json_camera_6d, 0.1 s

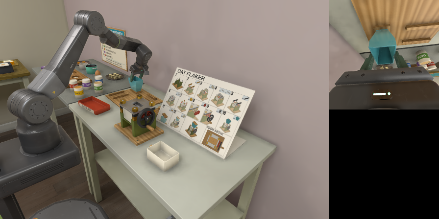R -194 -205 1388, -33 57 75, -79 27 -56, 57. Base. Camera 1431, 2 -88 -47
{"arm": {"position": [-0.194, -0.205, 1.388], "rotation": [0.521, 0.773, -0.363, -0.787, 0.269, -0.556], "gripper": 0.057}, "base": [0.000, 0.000, 0.000]}

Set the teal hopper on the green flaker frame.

{"arm": {"position": [-0.194, -0.208, 1.387], "rotation": [0.521, 0.773, -0.362, -0.786, 0.270, -0.555], "gripper": 0.053}, "base": [0.000, 0.000, 0.000]}
